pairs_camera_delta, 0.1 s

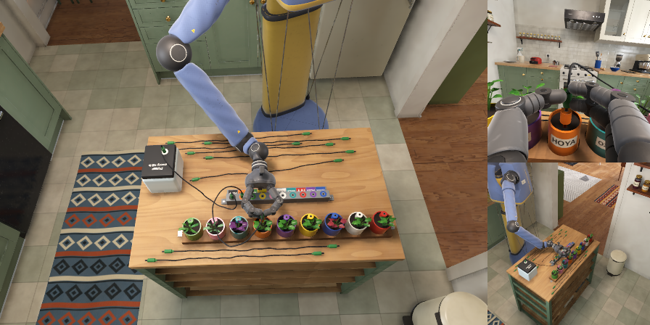R 63 182 1110, 2 85 -53, -100 3 0, 2, tips 0 -15 159, 15 8 162, -15 12 161. Base. Camera 2071, -4 -50 -87

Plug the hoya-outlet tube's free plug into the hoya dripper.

position x=+1 y=+1 z=+2 rotation rx=+0.0 ry=+0.0 rz=+0.0 grip=-2 thumb thumb_x=+0 thumb_y=+24 thumb_z=-17 index index_x=+0 index_y=-21 index_z=-14 middle middle_x=+0 middle_y=-20 middle_z=-13 | base forward=+0 left=+0 turn_left=+0.0
